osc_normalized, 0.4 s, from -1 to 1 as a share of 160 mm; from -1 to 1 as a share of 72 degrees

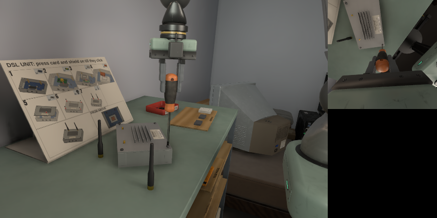R 447 127 219, 0 0 -100, -82 -57 0, 31. Base. Camera 228 651 322, 39 -88 -28, -91 -42 4

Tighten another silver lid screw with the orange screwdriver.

[0.011, -0.001, 0.006, -0.001, 0.000, -0.697, 0.60, 0.000, 0.000, 0.000]
